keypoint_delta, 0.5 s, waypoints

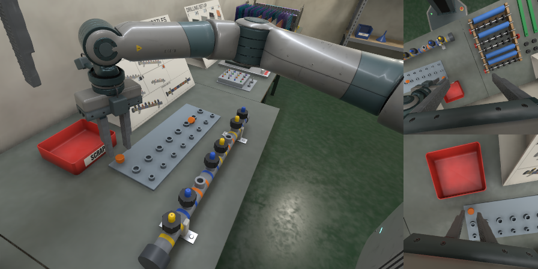R -172 407 441, 0 100 0, 71 0 71, 36. L -259 151 237, 0 100 0, -63 0 -78, 128. Base. Camera 470, 6 61 79, 99 -10 0

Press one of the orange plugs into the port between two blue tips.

R499514502500500499500500500 L500500500500500500500500500 B500500500
